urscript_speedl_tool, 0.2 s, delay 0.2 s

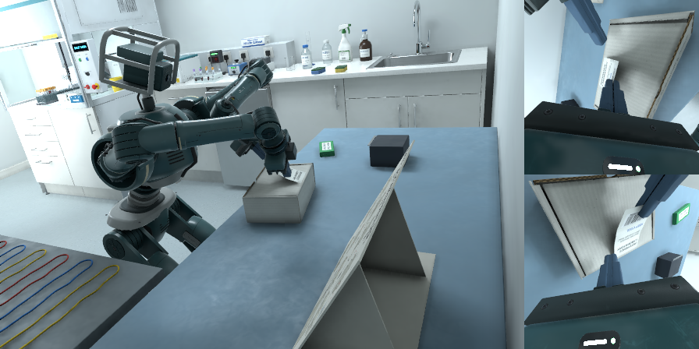R 5 415 1021, 16 83 53, 23 -56 80, 0. L -36 407 1112, 60 69 -39, -68 70 20, 0. Base. Camera 546, -6 37 93, 99 15 0

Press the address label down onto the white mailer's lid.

speedl(in_tool([0.000, 0.000, 0.000, 0.00, 0.00, 0.00]), a=5) # right
rq_move(255) # right
speedl(in_tool([0.002, 0.067, -0.003, 0.11, -0.02, 0.03]), a=5) # left
rq_move(255) # left
set_base([0.000, 0.000, 0.00])
